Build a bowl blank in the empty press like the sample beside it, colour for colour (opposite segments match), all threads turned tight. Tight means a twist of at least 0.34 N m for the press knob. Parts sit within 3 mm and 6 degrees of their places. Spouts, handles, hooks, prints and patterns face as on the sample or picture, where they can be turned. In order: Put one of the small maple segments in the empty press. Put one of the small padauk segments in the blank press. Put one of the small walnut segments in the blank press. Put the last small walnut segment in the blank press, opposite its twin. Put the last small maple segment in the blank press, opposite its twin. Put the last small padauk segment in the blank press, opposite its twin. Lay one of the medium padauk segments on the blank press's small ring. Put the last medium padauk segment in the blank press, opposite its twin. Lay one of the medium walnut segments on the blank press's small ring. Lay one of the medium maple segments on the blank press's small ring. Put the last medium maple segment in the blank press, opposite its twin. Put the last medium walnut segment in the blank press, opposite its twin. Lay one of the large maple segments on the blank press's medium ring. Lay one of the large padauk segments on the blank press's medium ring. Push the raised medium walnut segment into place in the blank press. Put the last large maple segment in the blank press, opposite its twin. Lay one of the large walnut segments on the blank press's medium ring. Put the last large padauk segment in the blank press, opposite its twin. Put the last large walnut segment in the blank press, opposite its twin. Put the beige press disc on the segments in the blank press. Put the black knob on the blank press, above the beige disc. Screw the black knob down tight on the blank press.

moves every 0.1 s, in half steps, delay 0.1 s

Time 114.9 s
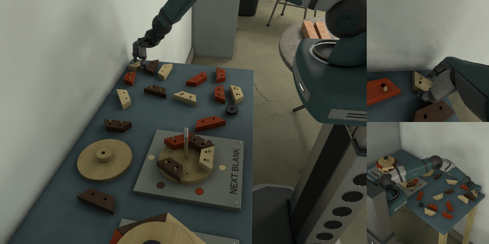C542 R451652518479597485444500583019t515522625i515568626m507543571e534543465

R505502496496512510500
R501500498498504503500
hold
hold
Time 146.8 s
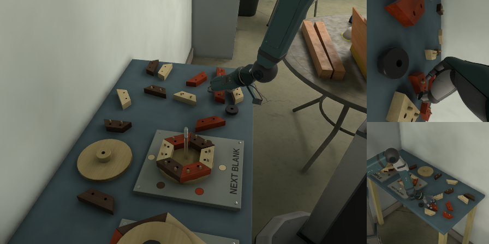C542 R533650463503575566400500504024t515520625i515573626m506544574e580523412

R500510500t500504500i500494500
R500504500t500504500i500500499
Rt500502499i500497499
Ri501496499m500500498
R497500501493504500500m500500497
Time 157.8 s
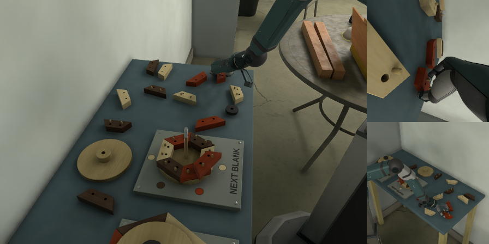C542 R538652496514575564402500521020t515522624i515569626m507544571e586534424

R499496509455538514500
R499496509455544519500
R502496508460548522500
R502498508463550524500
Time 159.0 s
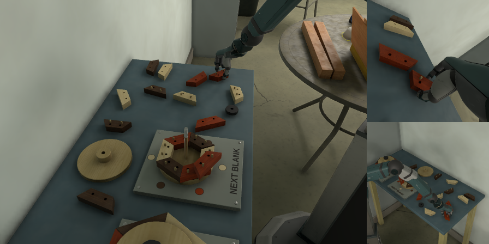C542 R538652497491599496457500590020t516522624i515569625m507544570e591534427

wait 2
Rt500506499i501496499
Rt500514497i501488497m500500499
Rt501523494i503479494m500500497
R501496498t502526492i504475492
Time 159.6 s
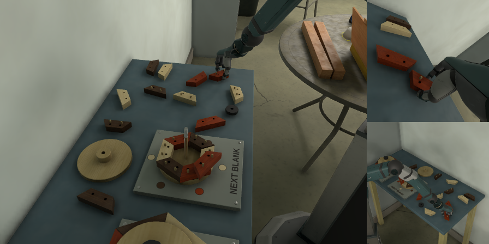C542 R539652498490599495458500591019t516523624i515569625m507544570e591534427

R501484498m500500497
R499468494t502526492i504475491m500500497
R494440480500498500500m500500497
R489418458500494500500
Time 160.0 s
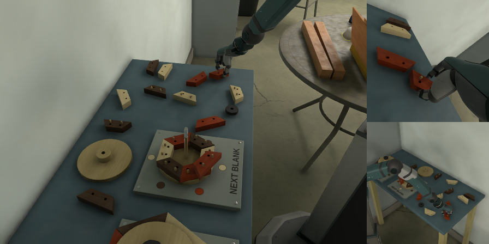C542 R539649497490599495458500591017t516524624i516568625m507544566e591531426

R482414424500490500500m500501498
R475424394500484500500
R471444377500482500500
R470464372498480499500
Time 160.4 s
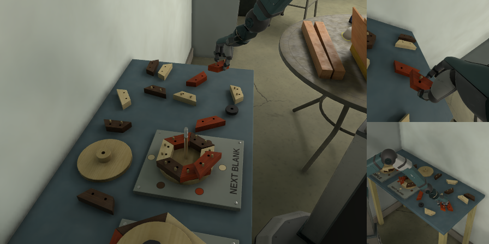C542 R535633483490599495452499588017t515524624i517568625m507545563e592514416

R473484386498482499500
R477498405500484500500
R482508434500488500500
R487510461
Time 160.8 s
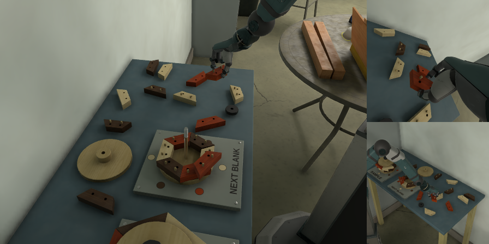C542 R531628460490599495441499581017t515524624i517568625m507545563e591505405

R493506481498496499500
Rt504525492
hold
R498500499
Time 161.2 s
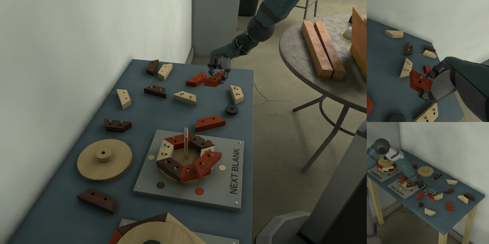C542 R529630455491599494438500579017t515524624i517568625m507545563e589505404

hold
hold
B503500499
B512500496
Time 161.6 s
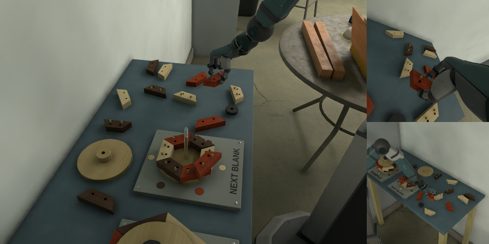C542 R529630455491599494438500579017t516524624i517568625m507545563e589505404

B525500491
B538500487
B548499483
B557499479
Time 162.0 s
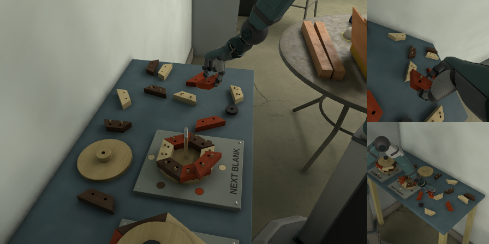C542 R523630450491599494440500580017t516524624i517568625m507545563e583505399

R502500501 B563499478
B566499478
B566498477
B563498477
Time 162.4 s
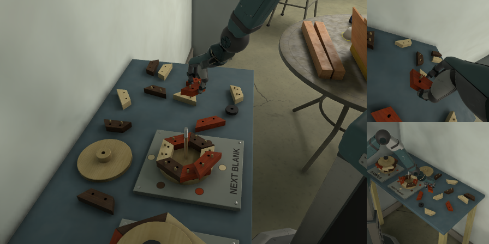C542 R508630440491599495446500584017t516524624i517568625m507545563e566505386

Rt504525492 B557499481
R500498500 B549499485
R500498500 B538499487
B527500491
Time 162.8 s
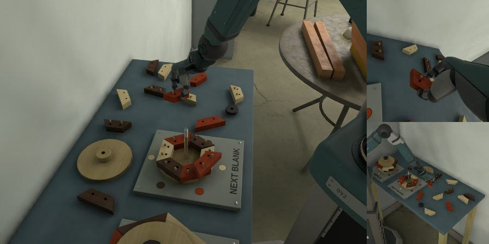C542 R495630432491599495451500587017t518524624i517568625m507545563e549505374

B513500497
hold
hold
R502500501
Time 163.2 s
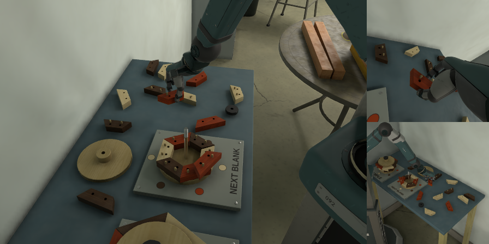C542 R493630431491599495452500588017t518524624i517568625m507545563e544505371

hold
hold
hold
R500494488500498500500
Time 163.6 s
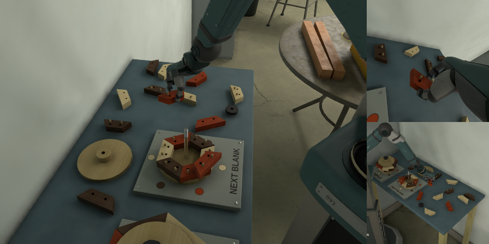C542 R493630431490599495452500588017t518524624i517568625m507545563e544505371

R496488469500496500500
R493486436500492500500
R492490405500486500500
R488496381500482500500
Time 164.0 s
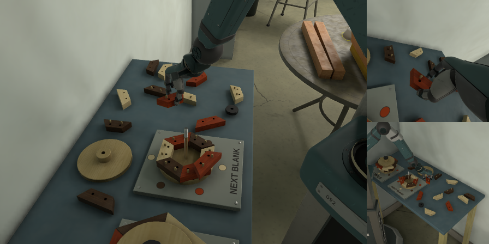C542 R492628422490599495448499585017t518524624i517568625m507545563e544502368

R486504370500478500500
R487512383500480500500
R489516405499484502500
R489518439499488502500
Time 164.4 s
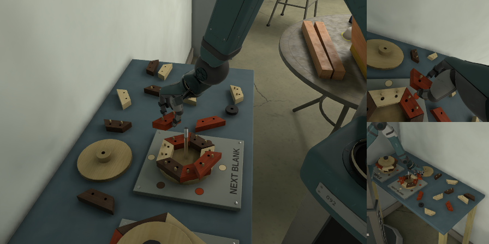C542 R490629398491599494436499577017t518524624i517568625m507545563e542497358

R492518464
R496512483498498499500
hold
hold
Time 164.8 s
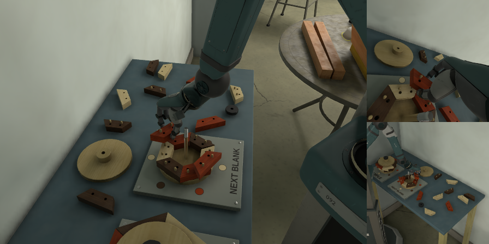C542 R489632391491599493433499574017t518524624i517568625m507545563e539498356

R498500499t501525492
hold
hold
R501504498507492497500
R501508498510484495500
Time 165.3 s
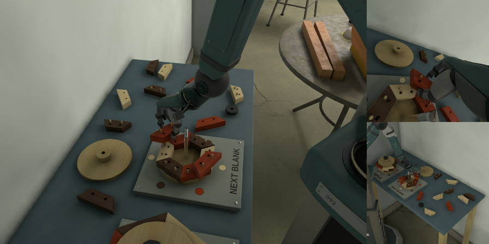C542 R489632391491599493433499574017t518524624i517568625m507545563e539498356

R501510498509488496500
R500510500
R500512500
R500514500
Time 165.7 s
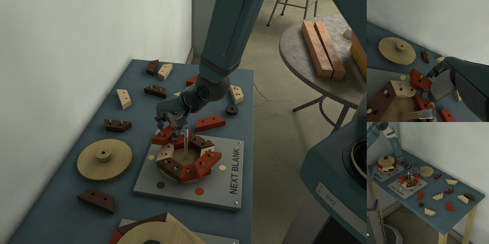C542 R489634391494600498428497569017t518524624i517568625m507545563e537499357

R500516500
R501516498
R501518498
R501522498502500501500
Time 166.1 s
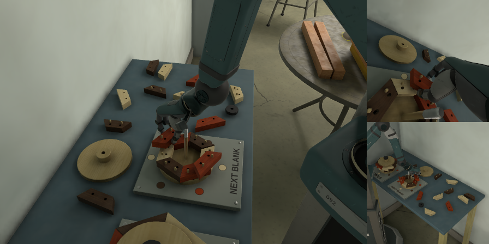C542 R489637391493600498428497569017t517524624i517568625m507545563e536502359

R501522498
hold
hold
R501504498t500513497i500487496
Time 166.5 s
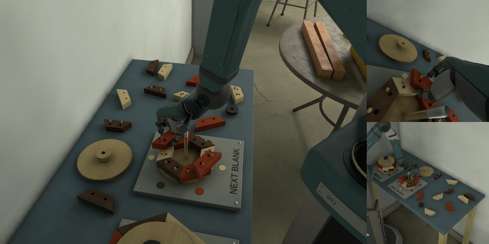C542 R489639391492600499428495569017t517525624i517568625m507545563e534503360

R503498499t500499500i500499500
R503496499t500498500i500502500
R502494501t500496500i501503500
R500482500t500493500i501506500m500499503
